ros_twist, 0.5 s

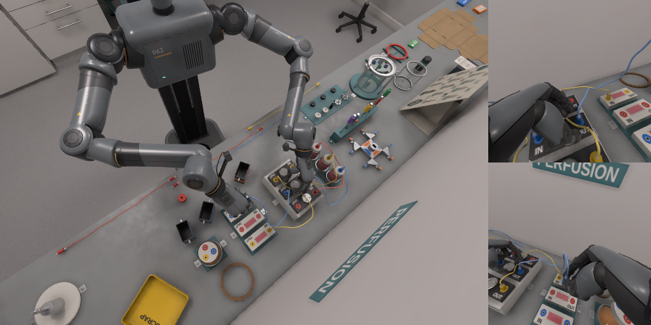R 661 -11 1025, -7 40 -92, 99 17 0, 0, tips 18 42 123, 25 62 126, 6 40 117, -14 43 56. L 669 205 904, 8 -46 -89, -99 -17 0, 35, tips 17 -20 124, 26 -71 125, 6 -71 124, -13 -41 67. Base. Camera 809 -139 1780, -33 23 -92, 46 89 6

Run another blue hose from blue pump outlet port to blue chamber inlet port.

right_twist: {linear: {x: -0.042, y: 0.034, z: -0.176}, angular: {x: 0.02, y: 0.02, z: 0.01}}
right_gripper: {position: 0.000}
right_thumb: {thumb_x: 0.000, thumb_y: 0.000, thumb_z: 0.000}
right_index: {index_x: 0.000, index_y: 0.000, index_z: 0.000}
right_middle: {middle_x: 0.000, middle_y: 0.000, middle_z: 0.000}
right_ring: {ring_x: 0.000, ring_y: 0.000, ring_z: 0.000}
left_twist: {linear: {x: -0.060, y: 0.054, z: 0.105}, angular: {x: 0.06, y: 0.02, z: 0.00}}
left_gripper: {position: 0.033}
left_thumb: {thumb_x: 0.000, thumb_y: 0.000, thumb_z: 0.000}
left_index: {index_x: 0.000, index_y: 0.000, index_z: 0.000}
left_middle: {middle_x: 0.000, middle_y: 0.000, middle_z: 0.000}
left_ring: {ring_x: 0.000, ring_y: 0.000, ring_z: 0.000}
cmd_vel: {linear: {x: 0.000, y: 0.000}, angular: {z: 0.000}}
